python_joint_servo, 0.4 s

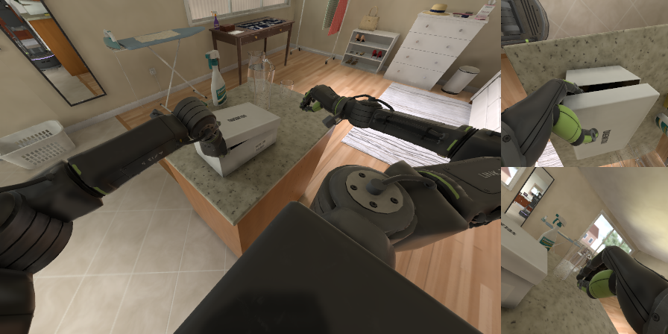R joints 88 130 -100 113 9 -1 76, 325 -627 188, 63 -21 -75, 72 -21 66, 0, tips 15 41 124, 21 51 126, 4 49 125, -12 51 122, -27 53 110. L joints 89 -18 -87 72 -114 68 35, 453 -305 170, 52 -78 -35, 13 -33 93, 58, tips 15 -10 124, 21 -84 125, 4 -83 125, -12 -84 122, -28 -87 109. Torso joints 461. Camera 73 -61 531, 44 -47 -77, -73 -68 0
right.servo_j([1.537, 2.263, -1.753, 1.974, 0.158, -0.017, 1.329])
right.gripper.move(0.000)
right.move_thumb(0.015, 0.041, 0.124)
right.move_index(0.021, 0.051, 0.126)
right.move_middle(0.004, 0.049, 0.125)
right.move_ring(-0.012, 0.051, 0.122)
right.move_little(-0.027, 0.053, 0.110)
left.servo_j([1.552, -0.319, -1.512, 1.264, -1.986, 1.188, 0.619])
left.gripper.move(0.058)
left.move_thumb(0.015, -0.010, 0.124)
left.move_index(0.021, -0.084, 0.125)
left.move_middle(0.004, -0.083, 0.125)
left.move_ring(-0.012, -0.084, 0.122)
left.move_little(-0.028, -0.087, 0.109)
torso.move(0.461)

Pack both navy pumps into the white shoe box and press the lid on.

right.servo_j([1.464, 2.068, -1.707, 1.906, 0.218, -0.211, 1.350])
right.move_thumb(0.015, 0.045, 0.123)
right.move_index(0.021, 0.048, 0.125)
right.move_middle(0.004, 0.048, 0.124)
left.servo_j([1.570, -0.311, -1.497, 1.238, -1.872, 1.232, 0.581])
left.move_thumb(0.015, -0.009, 0.124)
left.move_index(0.021, -0.084, 0.126)
left.move_middle(0.004, -0.082, 0.125)
torso.move(0.464)
